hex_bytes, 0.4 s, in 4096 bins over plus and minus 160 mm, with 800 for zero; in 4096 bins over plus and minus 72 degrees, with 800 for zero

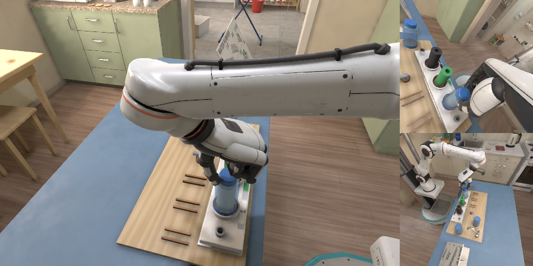R 56 429 340, -1 100 0, 94 1 33, 21, tips 22 38 176, 21 96 178, 9 65 89, -15 61 80, -32 59 72. Base. Camera 606, -1 66 75, 100 2 0

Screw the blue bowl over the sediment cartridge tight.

8098008187FE7FD6CED077ED79280E7F1884811800800800800800800800800800800800800
